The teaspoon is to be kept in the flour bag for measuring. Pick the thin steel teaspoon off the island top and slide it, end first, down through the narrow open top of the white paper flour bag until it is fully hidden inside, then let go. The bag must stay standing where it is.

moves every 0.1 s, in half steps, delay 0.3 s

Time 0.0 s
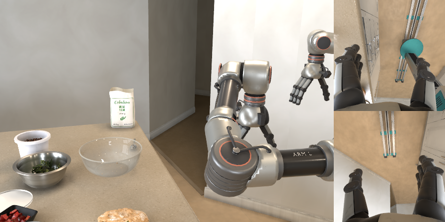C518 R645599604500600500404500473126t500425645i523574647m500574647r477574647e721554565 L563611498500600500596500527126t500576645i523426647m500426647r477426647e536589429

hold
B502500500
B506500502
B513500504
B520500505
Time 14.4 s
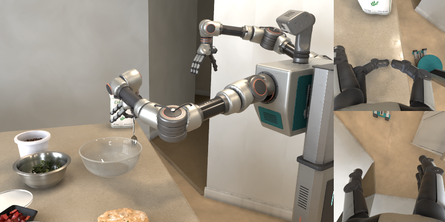C518 R553599749500600500416500445126t500425645i523574647m500574647r477574647e637554735 L463631641497587550600500506004t500513629i523403634m500492631r477406637e505605544

L490414532497486502500
L487416539497484502500i500499499r500499499
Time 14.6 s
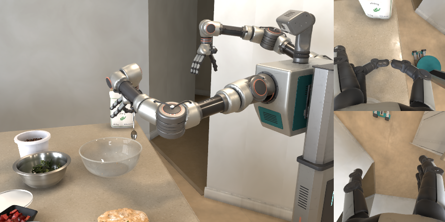C518 R553599749500600500416500445126t500425645i523574647m500574647r477574647e637554735 L462623642495587550600500509003t500513629i523406636m500492631r477408638e504600545

L483420548497482502500
L480426555498480501500
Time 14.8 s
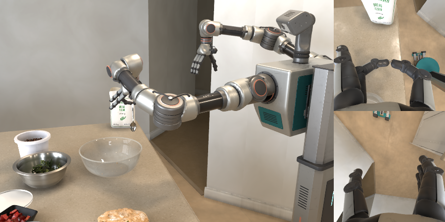C518 R553599749500600500416500445126t500425645i523574647m500574647r477574647e636554735 L461614646492587548599501514003t500513629i523409638m500492631r477406636e501591548

L479432561498480501500r500502501e490408559
L477438564497480502500m500505497r500503502e492414569
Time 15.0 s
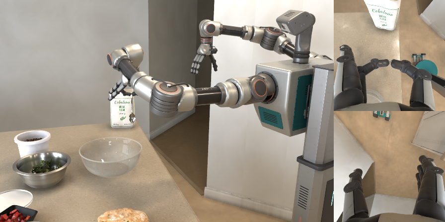C518 R553599749500600500416500445126t500425645i523574647m500574647r477574647e636554735 L459605651489588546598502520003t500513629i523410639m500492631r477406636e499580553

L474444571497480502500m500504498r500504502
L474450575497482502500i500497498m500505497r500504503
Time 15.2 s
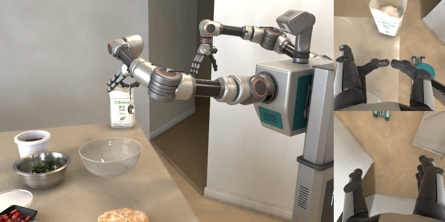C518 R553599749500600500416500445126t500425645i523574647m500574647r477574647e636554735 L457597657485589544596502528003t500513629i523409639m500492631r477406636e498570559

L472458579497482502500t500497498i500498499r500505503
L471464582498482501500t500496498i500500499m500506496r500506504
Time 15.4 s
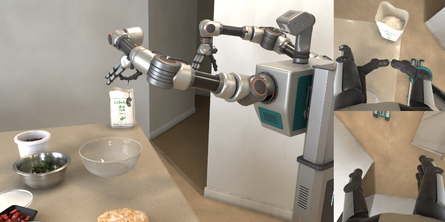C518 R553599749500600500416500445126t500425645i523574647m500574647r477574647e636554734 L454591665482589541594503535003t500513629i523409639m500492631r477409638e498560568

L471472585498484501500i500502501m500507496
L470480583498486501500t500495497i500504502m500508495r500505503
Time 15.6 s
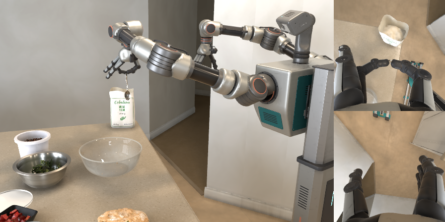C518 R553599749500600500416500445126t500425645i523574647m500574647r477574647e636554734 L451586674479590538591504541003t500513629i523408638m500492631r477411639e498552578

L472488572499488503500i500507504
L476494560499492503500m500509495
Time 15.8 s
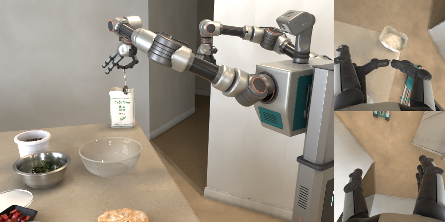C518 R553599749500600500416500445126t500425645i523574647m500574647r477574647e636554734 L448583683477590536588504547003t500513629i523409639m500492631r477414642e499547589

L483498541499496503500i500507504r500502501
L490500525i500506503
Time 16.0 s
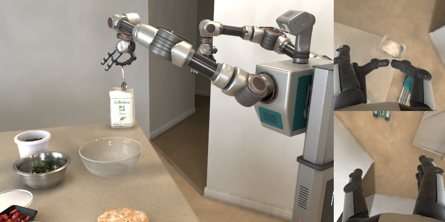C518 R553599749500600500416500445126t500425645i523574647m500574647r477574647e636554734 L445582691475591534586505551003t500513629i523412640m500492631r477417643e500545600

L493500511
hold
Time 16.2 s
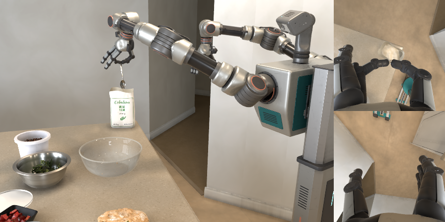C518 R553599749500600500416500445126t500425645i523574647m500574647r477574647e636554734 L443582697474591533585505552003t500513629i523416642m500492631r477418643e500545607

Lt500494497i500503501r500502500
hold
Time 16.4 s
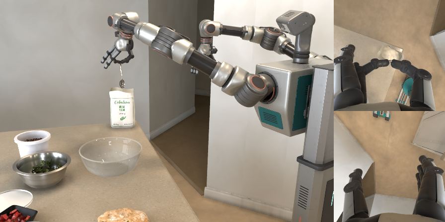C518 R553599749500600500416500445126t500425645i523574647m500574647r477574647e636554735 L442582698474591533585506552003t500513629i523420644m500492631r477418644e501545609

Lr500502501
Lr500502501
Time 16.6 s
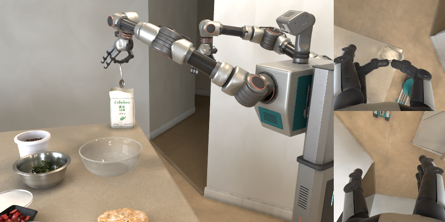C518 R553599749500600500417500445126t500425645i523574647m500574647r477574647e636554735 L442582698474590533585506552003t500513629i523421644m500492631r477419644e501545609

L500508500500498500500
L498522501
L496544500497500502500e490518495
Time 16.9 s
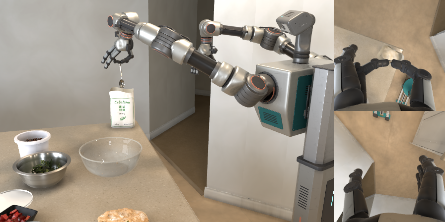C518 R553599749500600500416500445126t500425645i523574647m500574647r477574647e637554735 L442582698473590533585506552003t500513629i523423645m500492631r477420644e501545609

L494570502496500505500
L493584504494498506500
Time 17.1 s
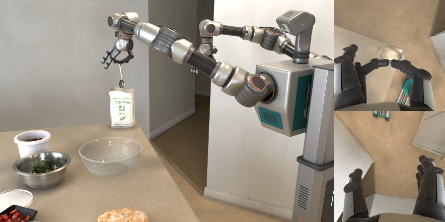C518 R553599749500600500416500445126t500425645i523574647m500574647r477574647e637554735 L442583698473590533585506553003t500513629i523423645m500492631r477422645e500546609

L493586504494498506500
L496584505494500506500
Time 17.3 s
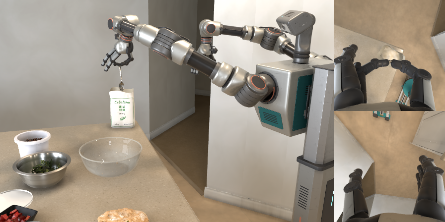C518 R553599749500600500416500445126t500425645i523574647m500574647r477574647e637554735 L441589698472591532585508552003t500513629i523423645m500492631r477422645e499549608

L495582503494500506500
L497574502
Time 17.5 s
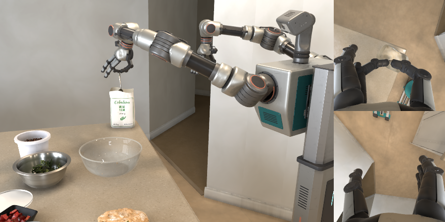C518 R553599749500600500416500445126t500425645i523574647m500574647r477574647e637554735 L440598699470591530584511553003t500513629i523423645m500492631r477422645e498551608

L498562501499500503500
L499552498
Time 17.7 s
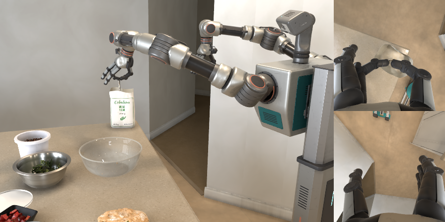C518 R553599749500600500416500445126t500425645i523574647m500574647r477574647e637554735 L440607699468591528584514553003t500513629i523423645m500492631r477422645e497553609

L500542500e492522498
L500534500
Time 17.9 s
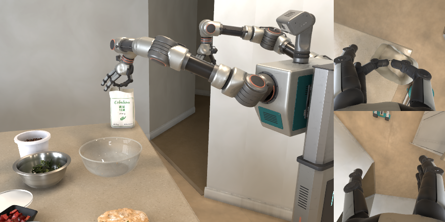C518 R553599749500600500416500445126t500425645i523574647m500574647r477574647e637554735 L439615699467590527584515553003t500513629i523423645m500492631r477422645e496555610

L498522501
L500512500
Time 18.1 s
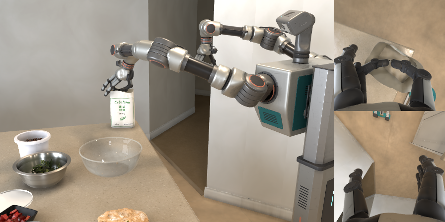C518 R553599749500600500416500445126t500425645i523574647m500574647r477574647e637554735 L439621699466590527583516553003t500513629i523423645m500492631r477422645e495557609

hold
L500500500
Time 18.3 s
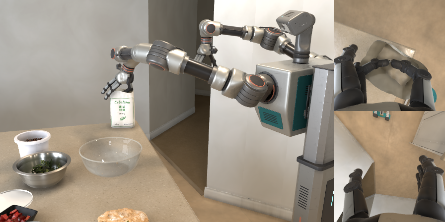C518 R553599749500600500416500445126t500425645i523574647m500574647r477574647e636554735 L439624699466590527584516553003t500513629i523423645m500492631r477422645e495559610

L500500500
hold
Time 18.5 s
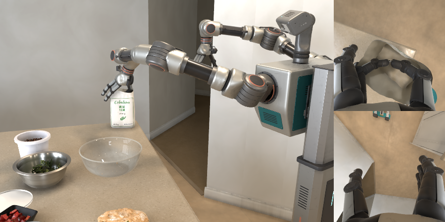C518 R553599749500600500416500445126t500425645i523574647m500574647r477574647e636554735 L439625699466590527584516553003t500513629i523423645m500492631r477422645e495559609

Lt500497498m500505497
Lt500500501m500501500
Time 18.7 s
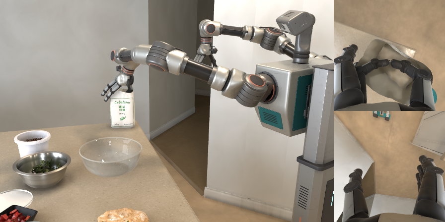C518 R553599749500600500416500445126t500425645i523574647m500574647r477574647e637554735 L439625699466590527584516553003t500513629i523423645m500492631r477422645e495559610

Lt500501500m500499500
Lt500502500m500498500
Lt500503500m500497500
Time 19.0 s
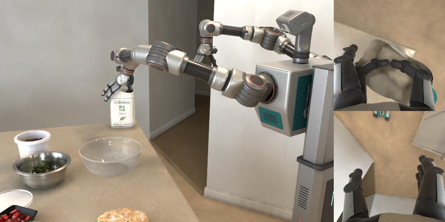C518 R553599749500600500416500445126t500425645i523574647m500574647r477574647e636554735 L439625699466590527584516553003t500513629i523423645m500492631r477422645e495559610

Lt500504500i500490495m500494500r500490495
Lt500502500i500486492r500486492
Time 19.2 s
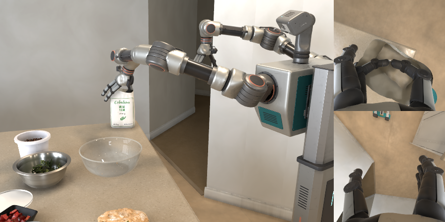C518 R553599749500600500416500445126t500425645i523574647m500574647r477574647e636554735 L439625699466590527584516553004t500513630i523423645m500492631r477422645e495559610

Lt500501499i500486492r500484490
Li500487491r500487491
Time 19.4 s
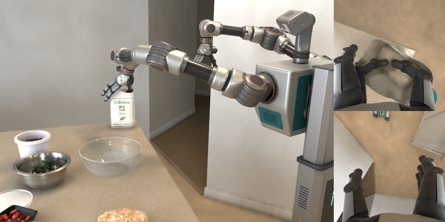C518 R553599749500600500416500445126t500425645i523574647m500574647r477574647e636554735 L439625699466590527584516553007t500515630i523422645m500490631r477422645e495559610

Li500490493r500490493
L500492500i500492494r500493495
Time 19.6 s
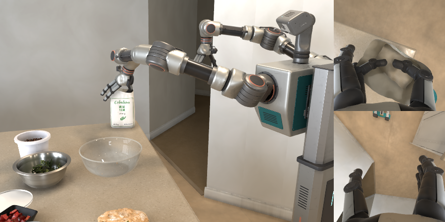C518 R553599749500600500416500445126t500425645i523574647m500574647r477574647e636554735 L439625699466590527584516553012t500516630i523413640m500486631r477412640e495559610

L500480500i500495496r500495496
L500462500i500496497
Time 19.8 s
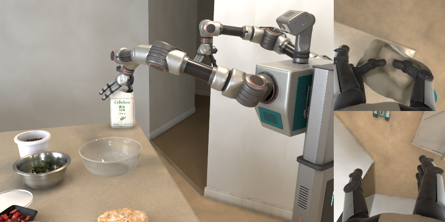C518 R553599749500600500416500445126t500425645i523574647m500574647r477574647e636554735 L439625699466590527584516553013t500516629i523406635m500485631r477404635e495559610

L502444499r500498498
L505428497498498497500t500506500m500495499
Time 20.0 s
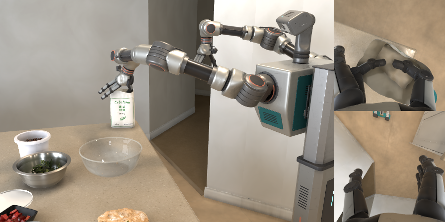C518 R553599749500600500416500445126t500425645i523574647m500574647r477574647e636554735 L439624699466590527584516553013t500516629i523401632m500485631r477400631e495558609

L510416496497498492500t500511501m500489500
L519412493497498488500t500516502m500484500
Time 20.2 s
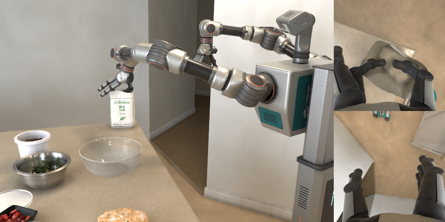C518 R553599749500600500416500445126t500425645i523574647m500574647r477574647e636554735 L439619699466590527584516553013t500516629i523399630m500485631r477398630e496556609

L530418488495498482500t500517505m500482506
L543432482493500478500t500514506m500486507
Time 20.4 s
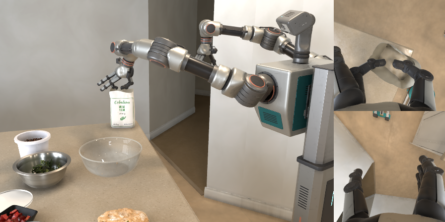C518 R553599749500600500416500445126t500425645i523574647m500574647r477574647e636554735 L440610699468591526583514553017t500518629i523398629m500483631r477398629e497553610

L554452480493500478500t500509505
L549472481497500483500
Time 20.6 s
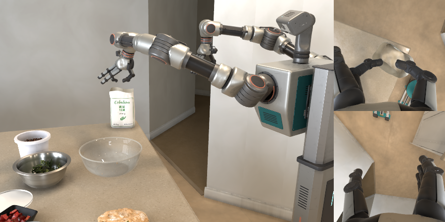C518 R553599749500600500416500445126t500425645i523574647m500574647r477574647e636554735 L443601698472593525584511554036t500527630i523398629m500474631r477398629e499549610

L538486485498500489500e499496484
L524494489497500492500e498502489
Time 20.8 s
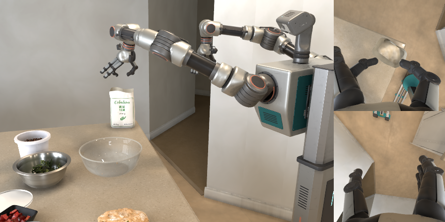C518 R553599749500600500416500445126t500425645i523574647m500574647r477574647e636554735 L448594696480595523584505554054t500535634i523398629m500464637r477397629e500547609

L508500495498500497500
hold
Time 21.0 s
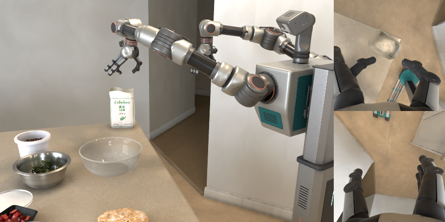C518 R553599749500600500416500445126t500425645i523574647m500574647r477574647e637555735 L453592694485596522584501554058t500538636i523398629m500462638r477397629e500546607

Lt500501500
hold
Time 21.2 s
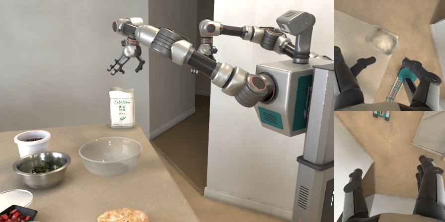C518 R553599749500600500417500445126t500425645i523574647m500574647r477574647e636554734 L455591693487597521584500554059t500538636i523398629m500462638r477397629e500546606

hold
hold
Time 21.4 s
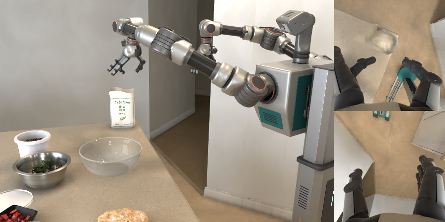C518 R553599749500600500416500445126t500425645i523574647m500574647r477574647e636554735 L455591693487597521584500554058t500538636i523398629m500462638r477397629e500546606

hold
hold
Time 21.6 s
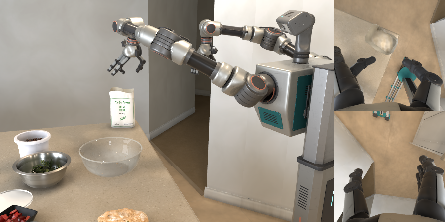C518 R553599749500600500416500445126t500425645i523574647m500574647r477574647e637554735 L455591693487597521584500554059t500539636i523398629m500462638r477397629e500546606

hold
hold
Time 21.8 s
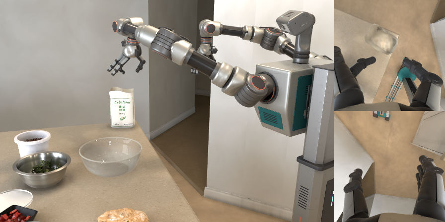C518 R553599749500600500416500445126t500425645i523574647m500574647r477574647e637554735 L455591693487597521584500554059t500539636i523398629m500462638r477397629e500546606

hold
hold
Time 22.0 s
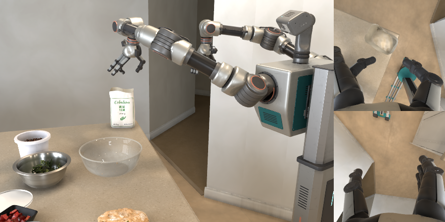C518 R553599749500600500416500445126t500425645i523574647m500574647r477574647e637554735 L455591693487597521584500554059t500539636i523398629m500462638r477397629e500546606

hold
hold
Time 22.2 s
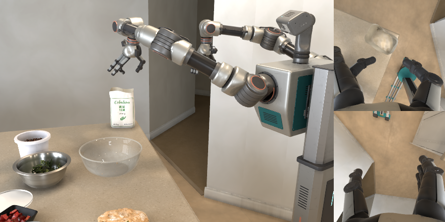C518 R553599749500600500416500445126t500425645i523574647m500574647r477574647e637554735 L455591693487597521584500554059t500539636i523398629m500462638r477397629e500546606

done
